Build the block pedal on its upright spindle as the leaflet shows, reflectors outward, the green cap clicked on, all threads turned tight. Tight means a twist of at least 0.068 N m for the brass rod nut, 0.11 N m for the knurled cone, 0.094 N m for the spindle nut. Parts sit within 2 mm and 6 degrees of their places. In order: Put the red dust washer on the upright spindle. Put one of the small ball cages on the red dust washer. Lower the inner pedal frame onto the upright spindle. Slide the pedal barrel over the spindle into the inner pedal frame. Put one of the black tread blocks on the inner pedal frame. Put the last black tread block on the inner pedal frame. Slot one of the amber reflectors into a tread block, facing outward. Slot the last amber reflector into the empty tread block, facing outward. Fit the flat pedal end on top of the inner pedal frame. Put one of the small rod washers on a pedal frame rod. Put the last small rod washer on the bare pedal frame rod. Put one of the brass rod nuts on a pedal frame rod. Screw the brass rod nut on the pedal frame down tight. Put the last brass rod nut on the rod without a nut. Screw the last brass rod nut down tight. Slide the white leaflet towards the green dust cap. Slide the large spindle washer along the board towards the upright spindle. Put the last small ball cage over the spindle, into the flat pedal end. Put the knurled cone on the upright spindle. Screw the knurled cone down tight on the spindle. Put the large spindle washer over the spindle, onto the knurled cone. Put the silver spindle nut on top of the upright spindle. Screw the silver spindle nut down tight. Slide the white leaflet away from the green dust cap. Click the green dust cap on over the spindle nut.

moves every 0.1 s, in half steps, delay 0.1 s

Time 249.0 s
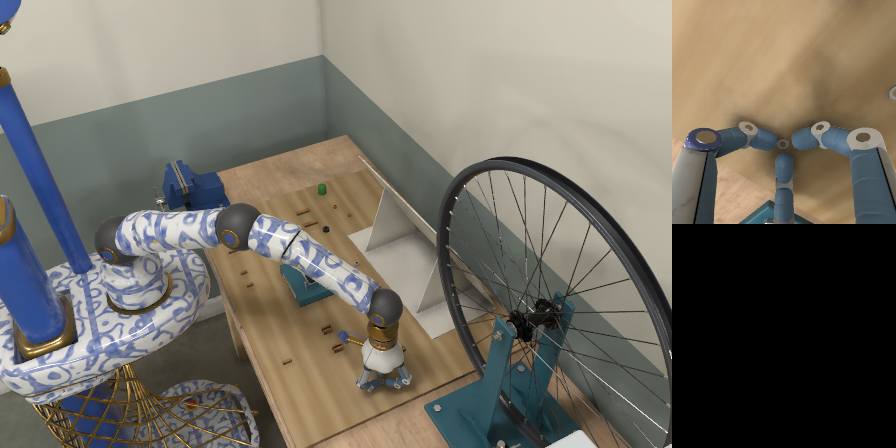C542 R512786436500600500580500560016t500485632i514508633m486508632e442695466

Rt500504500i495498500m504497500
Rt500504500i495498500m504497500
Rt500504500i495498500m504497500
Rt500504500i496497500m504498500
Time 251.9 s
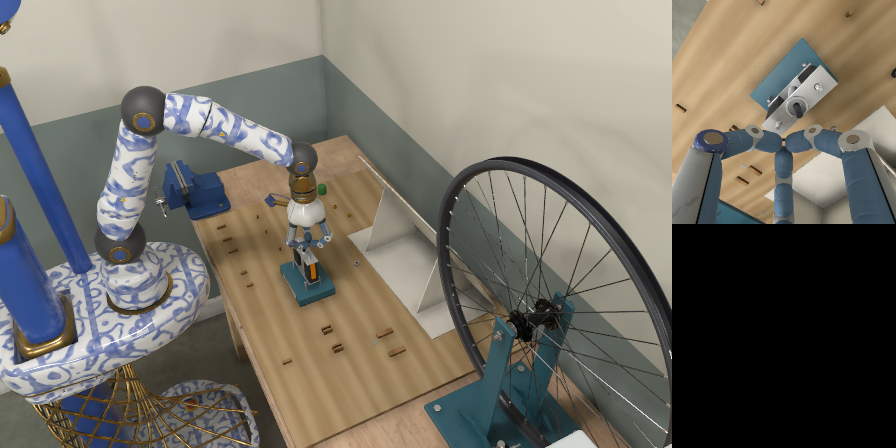C542 R470745509500600499575500566006t500489633i509505633m490505633e398646498

R477516540
R492526516
R499520502
hold
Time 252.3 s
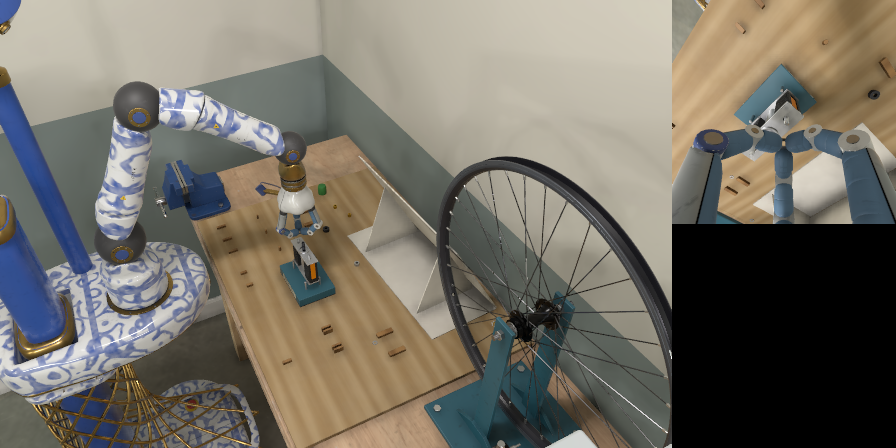C542 R465747519500600500575500566006t500489633i509505633m490505633e396645500

hold
hold
R500500500
R499504502
R495508504
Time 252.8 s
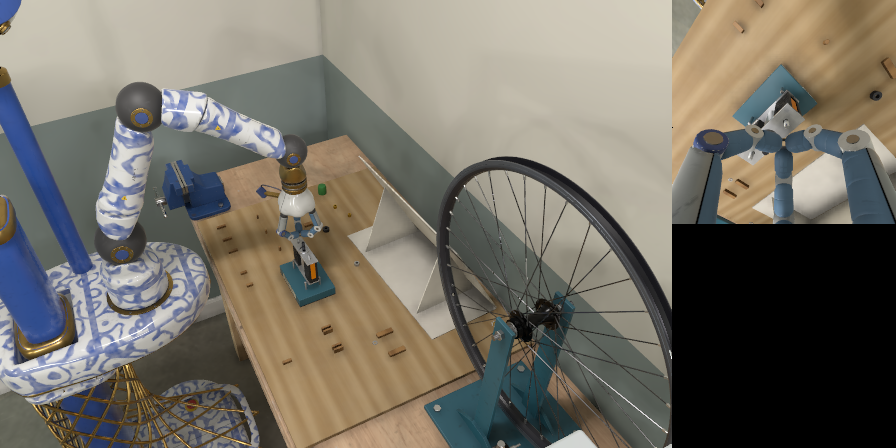C542 R465748519500600500575500566006t500489633i509505633m490505633e396645500

R495510504
R495510504
R497510505
R497508505
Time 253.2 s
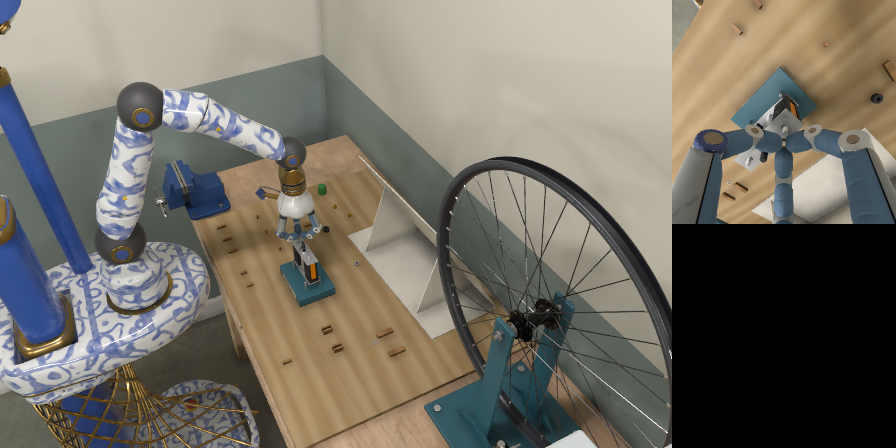C542 R464750520500600500575500566006t500489633i509505633m490505633e397646500

R497508501
R498506499
R500506500
R500504500
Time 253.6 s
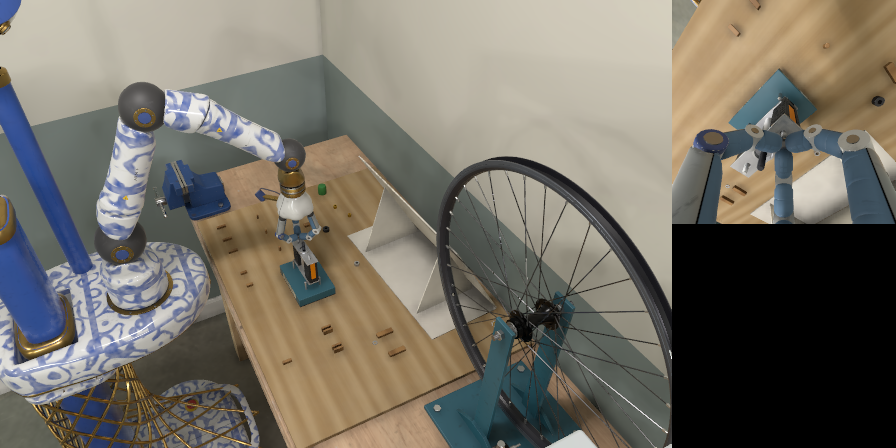C542 R463752520500600500575500566006t500489633i509505633m490505633e397646501

R500504500
R500504500
R500504500
R500504500
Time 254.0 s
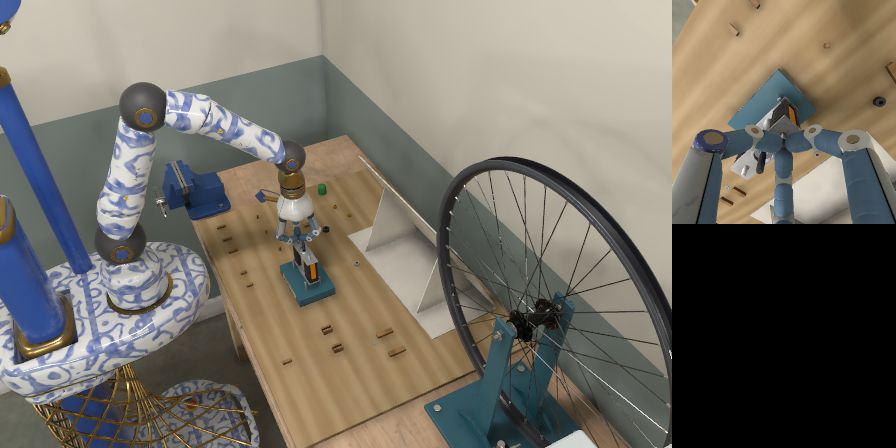C542 R463753520500600500575500566006t500489633i509505633m490505633e398646501

R500504500
R500506500
R500508500
R500510500
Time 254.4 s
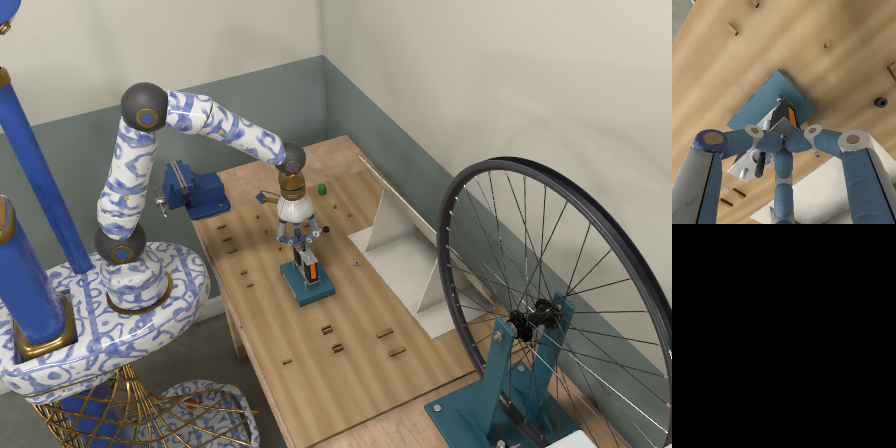C542 R463754520500600500575500566006t500489633i509505633m490505633e398646501

R500510500
R500510500
R500510500i495497497m505498497
hold
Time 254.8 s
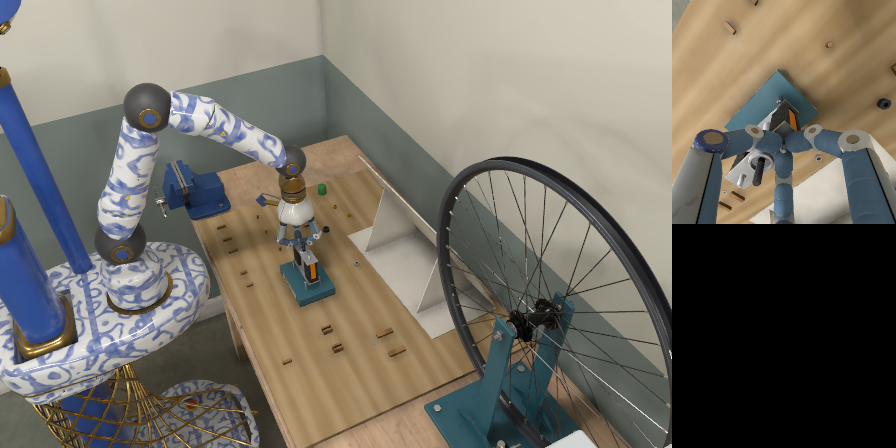C542 R463756520500600500575500566006t500489633i509505633m490505632e399647501

R500498500
hold
hold
hold
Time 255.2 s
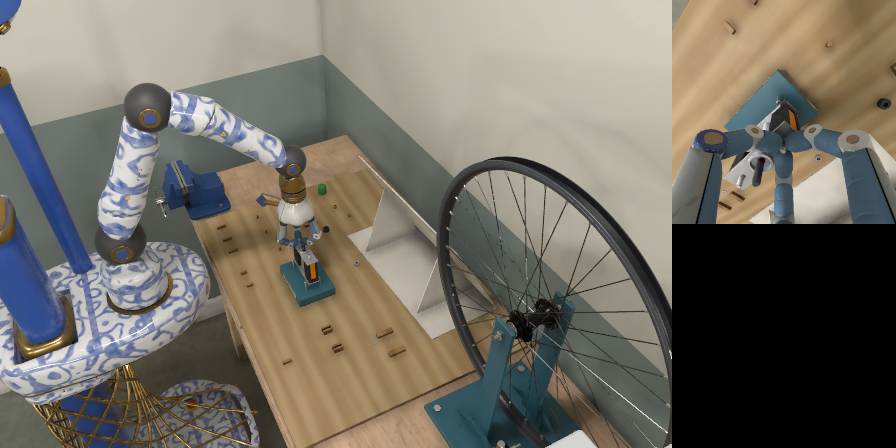C542 R463756520500600500575500566006t500489632i509505633m490505633e399647501

hold
hold
Rt500502499i497499498m503499499
Rt500501500i499500500m501500500
Rt500499500i501500500m499500500
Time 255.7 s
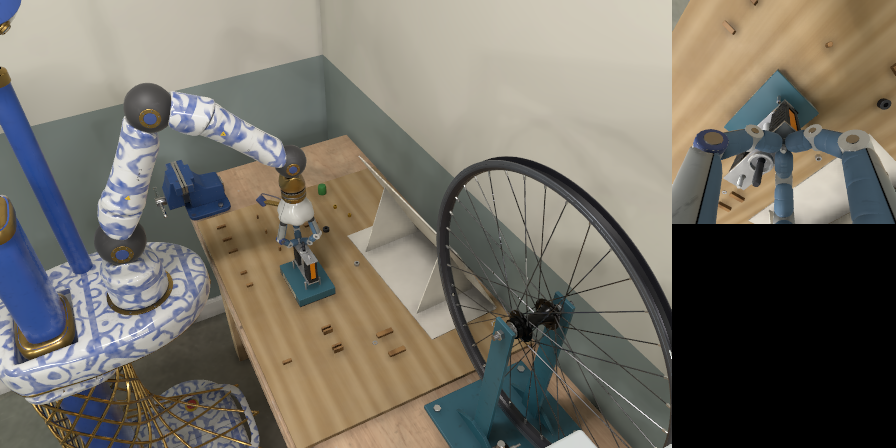C542 R463756520500600500575500566006t500489633i509505633m490506633e399647501

Rt500498500i502501500m498501500
Rt500497500i503501500m497501500
Rt500496500i503502500m497502500
Rt500494500i507504500m494503500
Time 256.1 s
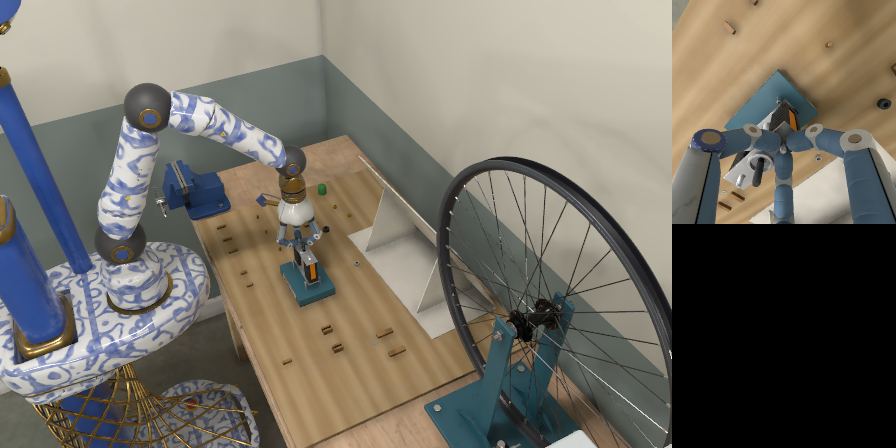C542 R463756520500600500575500566010t500487633i511506633m488506633e399647501

hold
Ri504503500m497502500
hold
hold
hold
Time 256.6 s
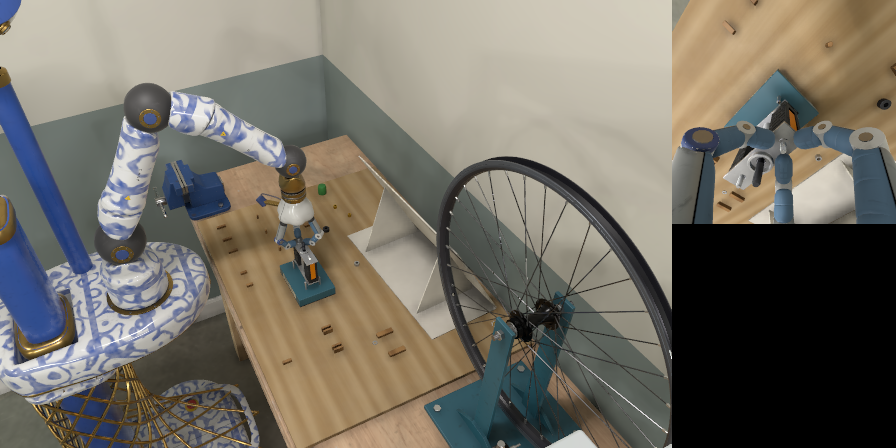C542 R463756520500600500575500566022t500481633i516510633m484509633e399647501

R499490497
R501470498500498500500
R511456488500494500500
R529452466500490500500
R548466444500486500500
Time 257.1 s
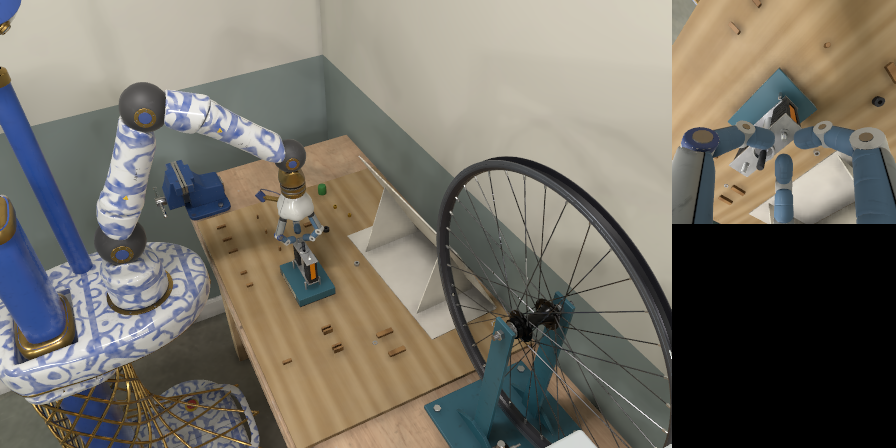C542 R464751519500600500573500568022t500481633i516510633m484509633e397646500

R560494428499486502500
R567518420499486502500
R570526417500484500500
R569526416499484497500
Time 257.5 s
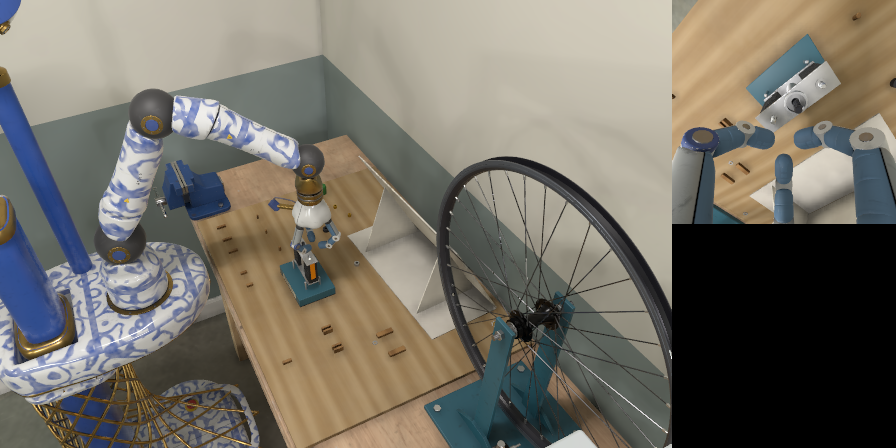C542 R476748505499600500566500575022t500481633i516510633m484509633e404649497

R569526416499486497500
R569526416498486499500
R570526417498484499500
R570526417499484497500
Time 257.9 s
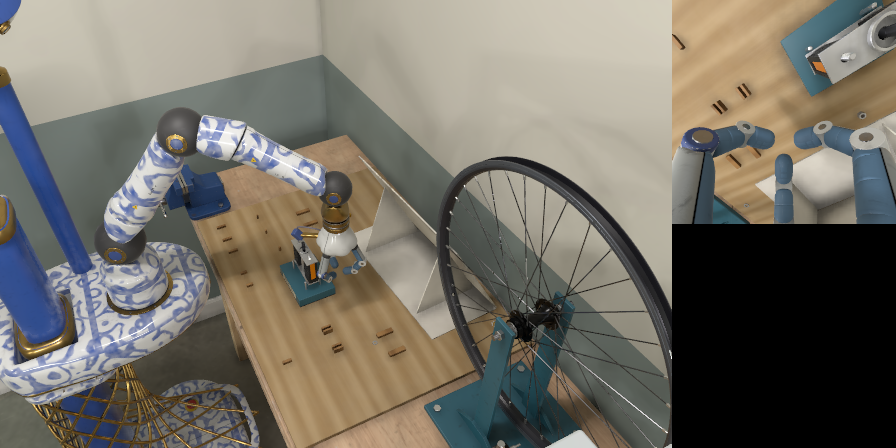C542 R492754485499600500557501582022t500481633i516510633m484509633e421659489

R570528417499486497500
R565538423499486497500
R554558436499486497500
R540572453499486497500
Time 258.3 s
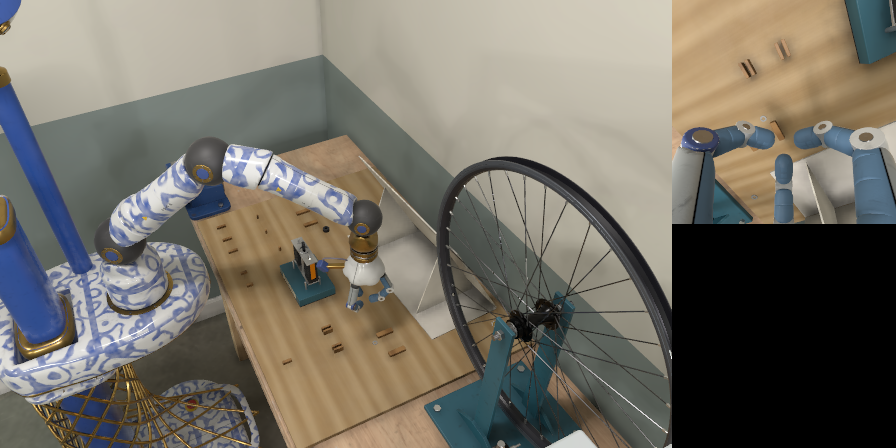C542 R507761469499600500547500588022t500481633i516510633m484509633e433673481

R521578477499486497500
R505572494499490497500
R499556502
R501534503
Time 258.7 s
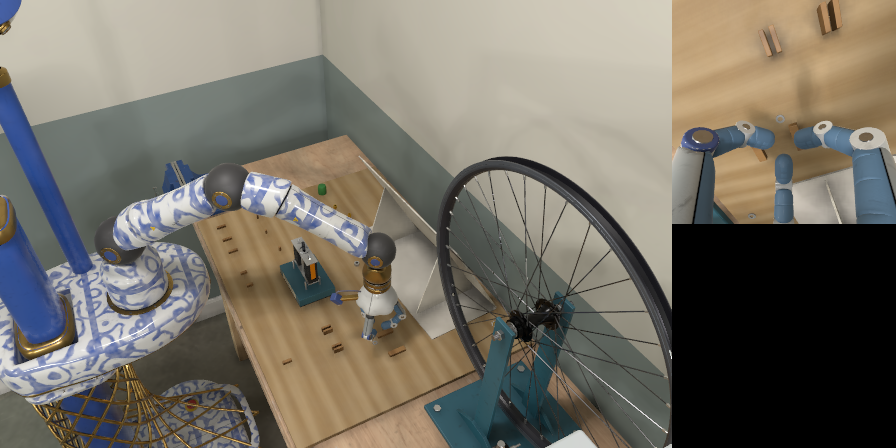C542 R510775464499600500540500592022t500481633i516510633m484509633e437680478

R499514502500500500500
R500502500
hold
hold
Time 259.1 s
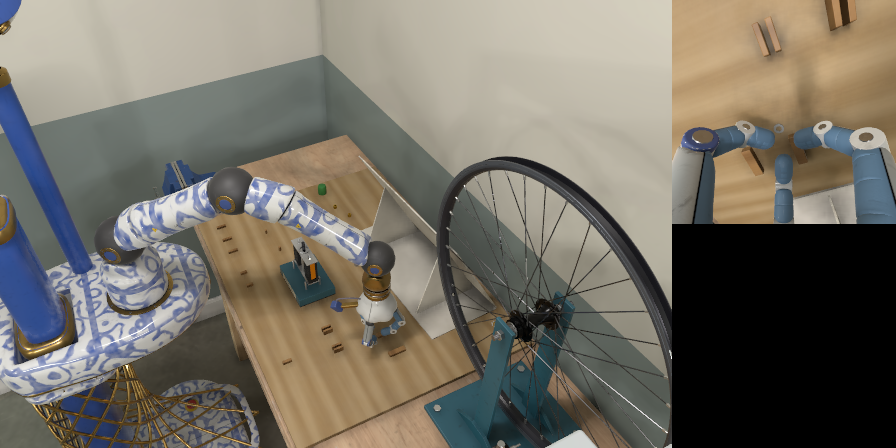C542 R510780464500600500540500592022t500481633i516510633m484509633e439682478

R500502500
R498506499
R497508496
R497510496
R497510496
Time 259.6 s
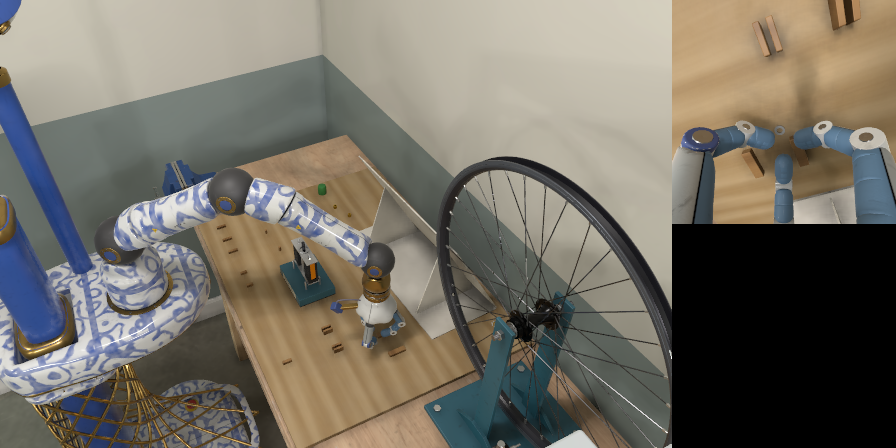C542 R510781464500600500540500592022t500481633i516510633m484509633e439682477

R497512496
R497512496498498499500
R499510497
R501510498
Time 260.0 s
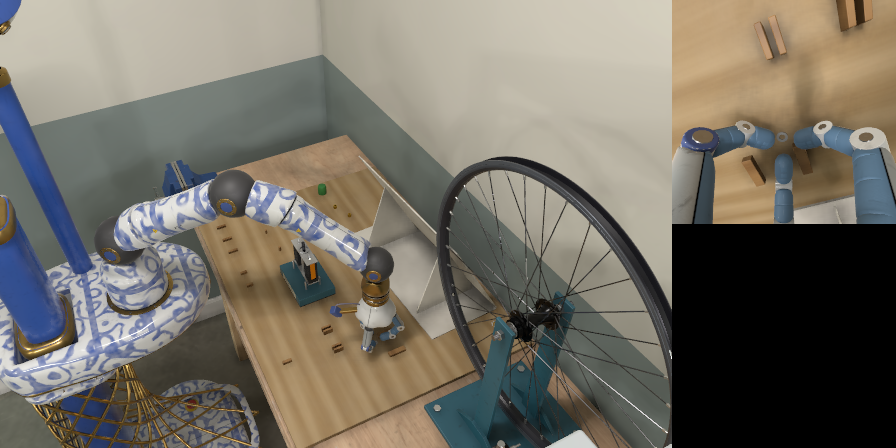C542 R510783463500600500539500592022t500481633i516510633m484509633e439683477

R501512498
R498512499
R498510499
R500500500
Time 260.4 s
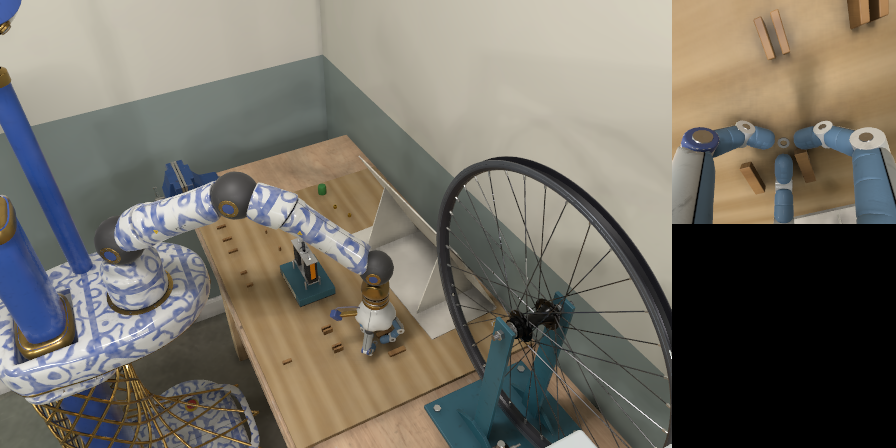C542 R510786463500600499539500592022t500481633i516510632m484509632e440684477

hold
Ri501499500
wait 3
Rt500501500i499500500m501500500
Rt500505500i496498500m504498500
hold
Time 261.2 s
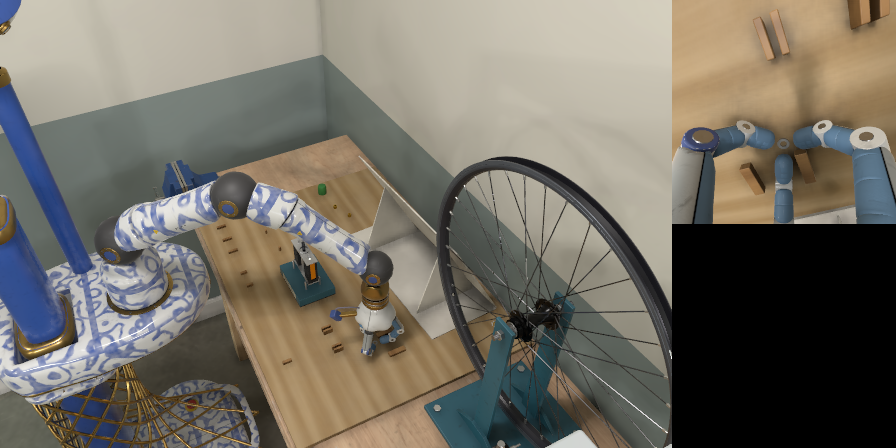C542 R510786463500600499539500592021t500481633i517509632m484509632e440684477

Rt500505500i496498500m504498500
R500502500t500504500i496498500m504498500
Rt500504500i496498500m504498500
R500502500t500504500i496498500m504498500
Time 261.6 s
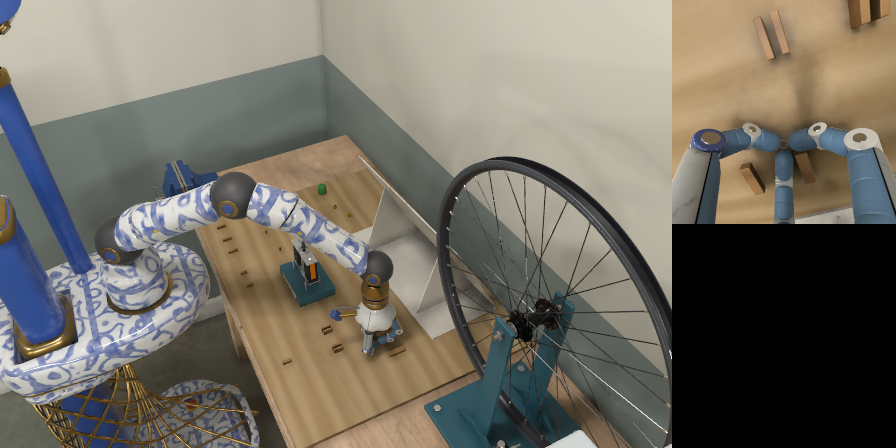C542 R510786463500600499539500592011t500487633i512507632m488507632e440684477

Rt500504500i496498500m504497500
Rt500500499i499500500m500499500
R500504500t500502498i497498497m503498497
Rt500503497i495497496m504497496
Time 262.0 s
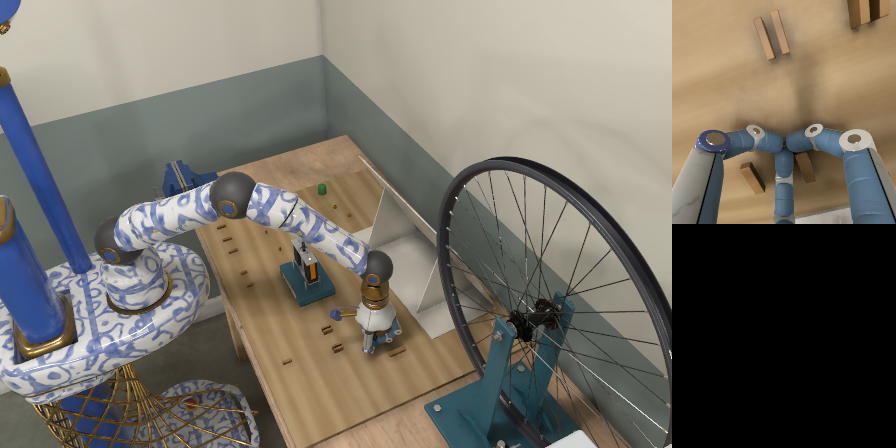C542 R510786463500600499539500592006t500490633i510506633m491506633e440684477

Ri496498497
hold
hold
R500480500500498500500
R500454500500494500500
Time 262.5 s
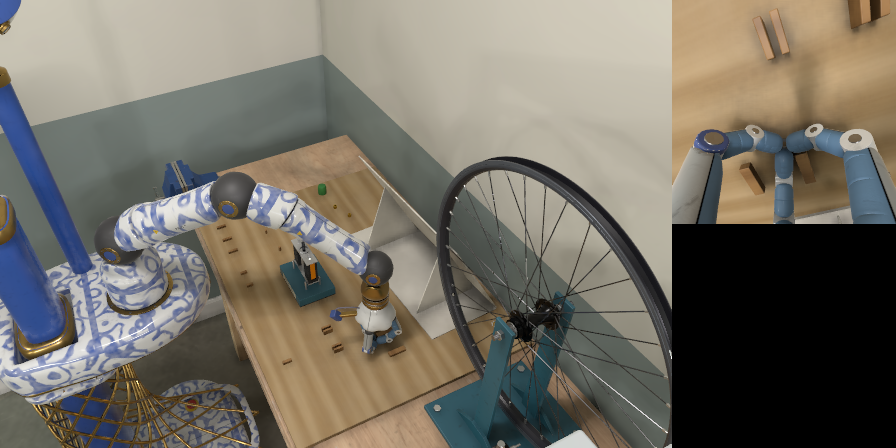C542 R510786463500600499539500592006t500490632i510506632m490506632e440684477

R495424504500486500500
R487408511502478501500
R468412535502474501500
R450428557502472501500
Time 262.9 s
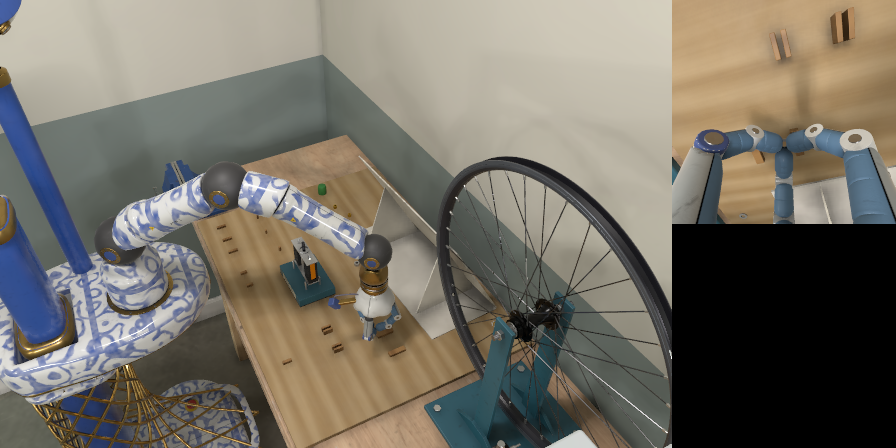C542 R509772464501600500530500595006t500490632i510506632m490506632e435676477

R436448575499472502500
R430460581499472502500
R430466583501472503500
R427466584501472503500
